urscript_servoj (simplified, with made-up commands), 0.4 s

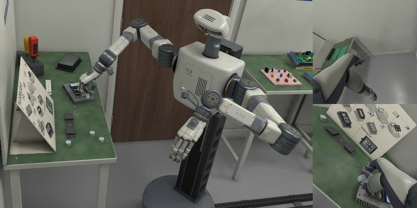R joints 85 117 -102 130 51 -49 53, 339 -508 66, 0 0 -100, 91 -41 0, 17, tips 15 30 124, 23 64 125, 7 61 125, -10 42 57, -22 41 52. L joints 89 57 -69 120 67 -90 60, 524 218 245, 0 0 -100, -100 0 0, 96, tips 15 12 123, 21 -106 124, 4 -106 125, -13 -107 122, -28 -104 102. Torso joints 684. Base. Camera 1523 749 1130, -70 -48 -53, -63 76 14
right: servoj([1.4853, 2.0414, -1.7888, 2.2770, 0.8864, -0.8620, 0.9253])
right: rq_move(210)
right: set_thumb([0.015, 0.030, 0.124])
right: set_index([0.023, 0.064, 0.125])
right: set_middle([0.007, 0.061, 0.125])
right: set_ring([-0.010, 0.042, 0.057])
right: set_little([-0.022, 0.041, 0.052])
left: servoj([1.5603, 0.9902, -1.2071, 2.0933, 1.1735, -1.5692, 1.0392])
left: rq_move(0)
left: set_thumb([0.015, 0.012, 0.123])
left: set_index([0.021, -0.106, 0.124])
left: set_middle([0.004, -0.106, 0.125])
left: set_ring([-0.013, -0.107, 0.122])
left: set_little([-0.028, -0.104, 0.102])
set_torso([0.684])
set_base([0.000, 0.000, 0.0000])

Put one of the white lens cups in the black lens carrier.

right: servoj([1.4954, 2.0847, -1.7398, 2.0738, 1.0431, -0.8321, 0.7767])
right: rq_move(250)
right: set_thumb([0.015, 0.038, 0.123])
right: set_index([0.023, 0.060, 0.124])
right: set_middle([0.006, 0.058, 0.123])
right: set_ring([-0.010, 0.043, 0.056])
right: set_little([-0.021, 0.041, 0.052])
left: servoj([1.5592, 0.9902, -1.2079, 2.0934, 1.1722, -1.5683, 1.0394])
set_base([0.000, 0.000, -0.0001])
